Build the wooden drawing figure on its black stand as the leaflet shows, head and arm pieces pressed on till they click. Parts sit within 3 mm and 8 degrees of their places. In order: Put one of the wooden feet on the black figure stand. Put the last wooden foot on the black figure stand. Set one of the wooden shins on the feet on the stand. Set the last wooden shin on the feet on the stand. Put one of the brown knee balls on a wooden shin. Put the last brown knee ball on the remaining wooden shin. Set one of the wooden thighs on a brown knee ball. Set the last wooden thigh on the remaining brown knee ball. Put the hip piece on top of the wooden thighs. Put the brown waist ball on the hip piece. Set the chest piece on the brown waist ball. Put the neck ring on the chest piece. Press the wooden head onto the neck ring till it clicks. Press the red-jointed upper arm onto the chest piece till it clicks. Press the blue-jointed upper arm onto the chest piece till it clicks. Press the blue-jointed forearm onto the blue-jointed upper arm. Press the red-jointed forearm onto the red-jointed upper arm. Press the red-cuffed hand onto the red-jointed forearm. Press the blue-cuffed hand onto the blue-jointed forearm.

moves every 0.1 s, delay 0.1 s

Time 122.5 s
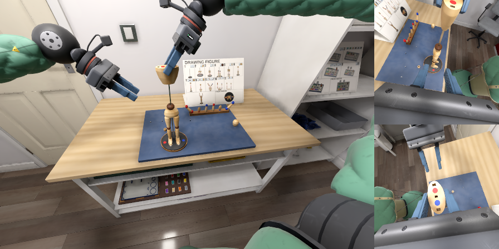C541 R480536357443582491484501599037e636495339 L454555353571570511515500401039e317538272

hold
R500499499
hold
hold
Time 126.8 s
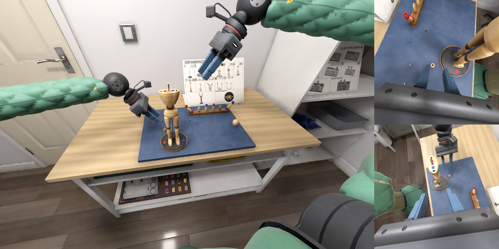C541 R510541361443582490484501599048e659515325 L463599375557581509516500401031e329549296

L508518502
L505509501501500501500
L503504499
hold
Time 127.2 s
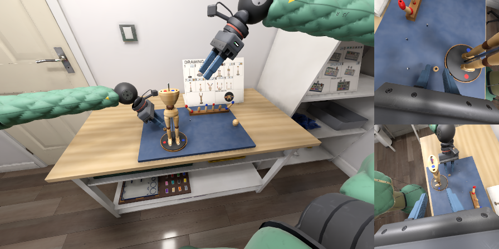C541 R511541361443582490484501599048e659515324 L467608377556582509516501401031e333552300

L499499499
hold
hold
hold
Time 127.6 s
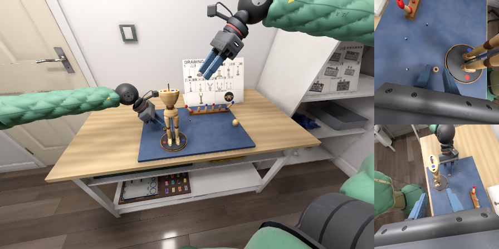C541 R511541361443582490484501599048e659515324 L467609377556582510516501401031e333552300

hold
hold
hold
R498498498 L499498499
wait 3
L501504499
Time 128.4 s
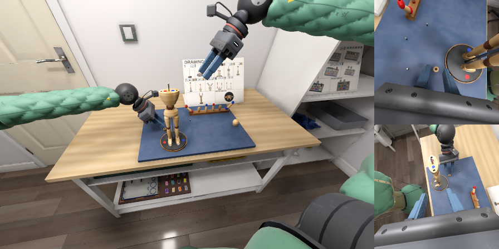C541 R511540361443582490484501599048e659515325 L467609377556582510516501401031e333552300

L503509499499500499500
L504513499
L504515499
L503512499
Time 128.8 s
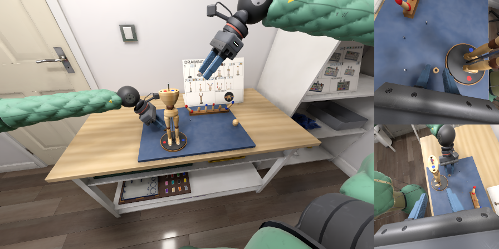C541 R511541361443582490484501599048e659515325 L468612377557582509516500401031e334554301

L502508499
L501503499
hold
hold
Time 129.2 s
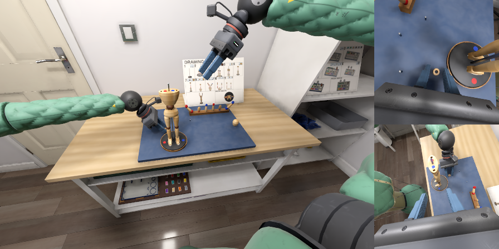C541 R511540361443582490484501599048e659515324 L470617377557582509516500401031e334556302

L499498499500500500469
hold
hold
L500499499
hold
